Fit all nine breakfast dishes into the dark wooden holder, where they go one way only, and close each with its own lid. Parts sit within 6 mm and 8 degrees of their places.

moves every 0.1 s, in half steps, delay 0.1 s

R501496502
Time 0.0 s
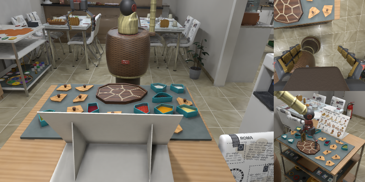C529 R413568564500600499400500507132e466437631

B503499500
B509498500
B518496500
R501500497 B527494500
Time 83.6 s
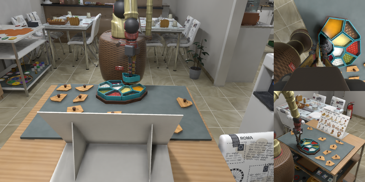C529 R492621525500600499470500405003e483456567

R498506501
R498502501498500501500
hold
hold
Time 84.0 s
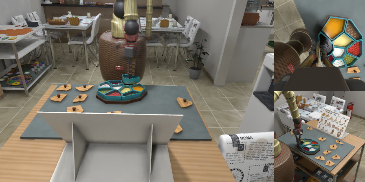C529 R491623525500600499470499404003e483458566

R499498503
R499504503
R498514501
R498522501
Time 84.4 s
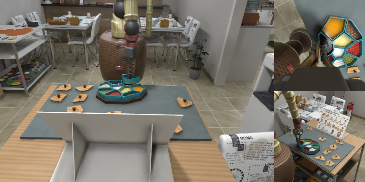C529 R492624525500600499470499405003e483458565

R497528499
R495530498
R496524500
R497516503
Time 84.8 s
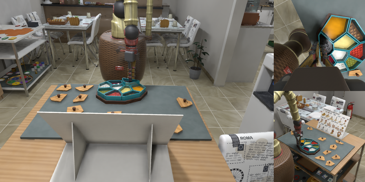C529 R491630524500600499470499404003e484463560

R499506503
R500504504
hold
hold
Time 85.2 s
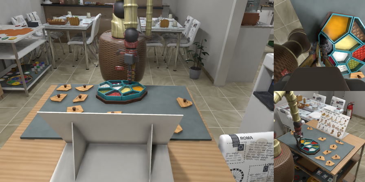C529 R491633524500600499470499405003e485465558

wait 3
R498500501
hold
hold
R499500503500502500510
R499500503500502500509
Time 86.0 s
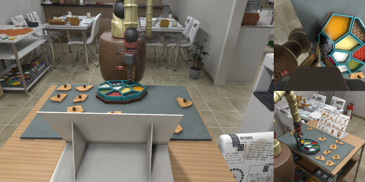C529 R491633524500600499470499404003e485465558

hold
hold
hold
hold
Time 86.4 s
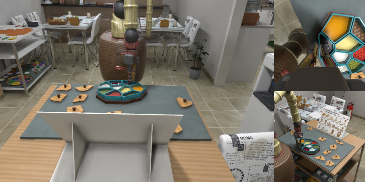C529 R491634524500600499470499405015e485465558

R496492502
R496486502
R498478501
R499472503
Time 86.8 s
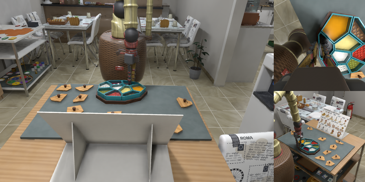C529 R491633524500600499470499405015e484465559

R493470499500500500509
R483476492
R467486484500502500500
R454494475500504500500
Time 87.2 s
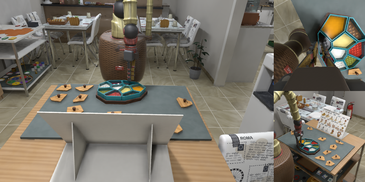C529 R490628524500600499470499405015e483461562

R436498465500504500500
R421498457500504500500
R408496452500506500500
R401496446498508501500
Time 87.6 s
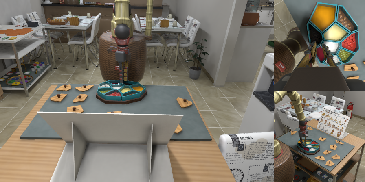C529 R477627516500600500467500406024e475462558

R398498445499508503500
R398498445501506502500
R400496444501506502500
R398498445498506501500
